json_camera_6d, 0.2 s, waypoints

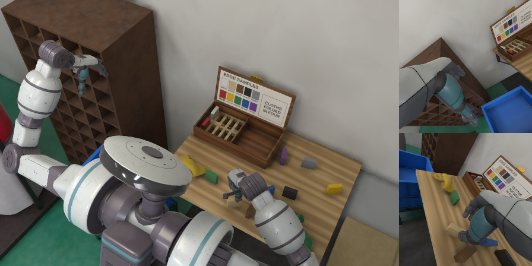R 150 248 1634, 1 64 77, -18 -76 63, 43, tips 21 26 153, 30 90 155, 6 90 155. L -453 -215 1660, 1 64 77, -52 66 -54, 119, tips 21 14 152, 30 -130 154, 6 -130 154. Base. Camera 1524, -1 -64 -77
{"right": {"position": [0.150, 0.248, 1.634], "rotation": [-0.983, 0.147, -0.109, -0.183, -0.756, 0.628], "gripper": 0.043, "thumb": [0.021, 0.026, 0.153], "index": [0.030, 0.090, 0.155], "middle": [0.006, 0.090, 0.155]}, "left": {"position": [-0.453, -0.215, 1.660], "rotation": [0.852, 0.398, -0.341, -0.524, 0.656, -0.543], "gripper": 0.119, "thumb": [0.021, 0.014, 0.152], "index": [0.030, -0.130, 0.154], "middle": [0.006, -0.130, 0.154]}, "base": [0.000, 0.000, 0.000]}

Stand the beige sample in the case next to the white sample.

{"right": {"position": [0.149, 0.258, 1.644], "rotation": [-0.983, 0.147, -0.109, -0.183, -0.756, 0.629], "gripper": 0.043, "thumb": [0.021, 0.026, 0.153], "index": [0.030, 0.090, 0.155], "middle": [0.006, 0.090, 0.154]}, "left": {"position": [-0.453, -0.215, 1.660], "rotation": [0.852, 0.398, -0.341, -0.524, 0.656, -0.543], "gripper": 0.119, "thumb": [0.021, 0.014, 0.152], "index": [0.030, -0.130, 0.154], "middle": [0.006, -0.130, 0.154]}, "base": [0.000, 0.000, 0.000]}
